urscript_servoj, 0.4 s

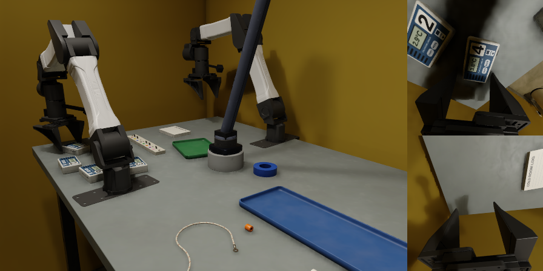R joints 0 27 73 83 89 2, 397 -295 117, -4 1 -100, 3 100 1, 75. L joints 2 35 81 64 89 20, 434 273 21, -1 -1 -100, -31 95 -1, 70. Camera -649 635 346, 73 -63 -27, -65 -76 -1
servoj([0.0056, 0.4668, 1.2682, 1.4430, 1.5607, 0.0304]) # right
rq_move(0) # right
servoj([0.0263, 0.6186, 1.4155, 1.1184, 1.5582, 0.3462]) # left
rq_move(17) # left

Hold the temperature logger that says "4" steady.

servoj([0.0262, 0.6210, 1.4155, 1.1185, 1.5564, 0.3462]) # left
rq_move(121) # left
